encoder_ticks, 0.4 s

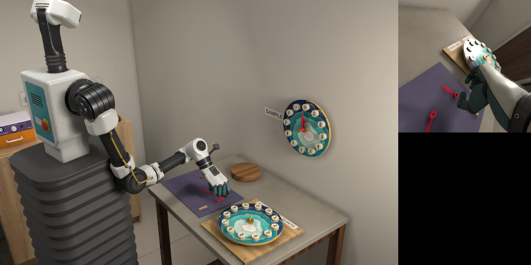R joints 10 2 83 -35 -92 87, 418 -349 841, 0 0 -100, 1 -100 0, 12, tips 17 28 107, 18 67 108, 6 44 75, -10 40 66, -22 39 59. Torso joints 440. Base. Camera -584 -1231 1729, 65 64 -41, 69 -72 -4
2165,2069,2996,1647,1001,3042,12,17,28,107,18,67,108,6,44,75,-10,40,66,-22,39,59,440,0,0,2048

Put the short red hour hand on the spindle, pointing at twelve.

2177,2043,2957,1622,989,3101,12,17,28,107,18,67,108,6,44,75,-10,40,67,-22,39,59,440,0,0,2048
